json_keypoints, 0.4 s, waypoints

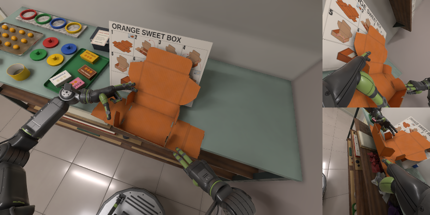R 412 -93 860, 5 7 -100, 44 89 8, 58, tips 24 75 101, 27 144 97, 4 153 102, -10 37 59, -21 38 54. L 503 280 944, -10 -98 -19, -98 13 -12, 96, tips 17 31 114, 27 -144 97, 4 -133 117, -10 -37 59, -21 -38 54. Base. Camera 299 24 1510, 43 18 -89, 49 -87 6
{"right": {"points": [406.4, -100.9, 979.7, 395.0, -127.8, 856.9, 429.8, -57.9, 863.3], "thumb": [23.7, 75.1, 100.7], "index": [26.5, 143.7, 96.6], "middle": [4.2, 153.3, 101.9], "ring": [-9.7, 37.5, 59.3], "little": [-21.1, 38.0, 54.3]}, "left": {"points": [515.3, 397.6, 966.8, 445.7, 288.0, 936.4, 559.9, 273.0, 950.8], "thumb": [16.8, 31.2, 113.6], "index": [26.9, -143.8, 96.7], "middle": [4.2, -133.3, 117.2], "ring": [-9.6, -37.3, 58.8], "little": [-21.0, -37.8, 54.5]}, "base": [0.0, 0.0, 0.000]}

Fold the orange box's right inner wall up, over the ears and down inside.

{"right": {"points": [406.3, -100.9, 979.8, 395.0, -127.8, 857.0, 429.8, -57.7, 863.5], "thumb": [23.7, 75.2, 101.5], "index": [26.1, 144.3, 95.9], "middle": [4.2, 153.0, 102.2], "ring": [-9.9, 38.0, 59.4], "little": [-20.7, 38.2, 54.6]}, "left": {"points": [505.5, 395.0, 944.4, 435.7, 284.6, 918.0, 549.4, 269.5, 935.0], "thumb": [16.9, 30.8, 113.8], "index": [26.8, -143.9, 96.5], "middle": [3.2, -132.4, 118.4], "ring": [-9.7, -37.2, 58.4], "little": [-20.5, -37.9, 54.7]}, "base": [0.0, -0.1, 0.000]}
